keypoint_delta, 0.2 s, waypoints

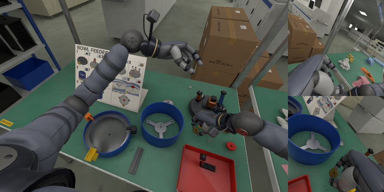R 234 541 285, -10 99 -5, -36 1 93, 11, tips 15 28 124, 15 64 125, 6 45 63, -10 43 56, -22 42 51. L 171 260 368, 69 43 -59, -67 5 -75, 23, tips 15 -21 124, 15 -73 125, 7 -44 74, -10 -41 66, -21 -39 60. Base. Head 20 48. Camera 1438, 0 74 67, 100 0 0

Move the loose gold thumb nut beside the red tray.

R488534493522503522528502501t501508498i501493498m500500500r500500501l500500500 L500500500497500497503500503t500500500i500500500m500500500r500500500l500500500 B500500500
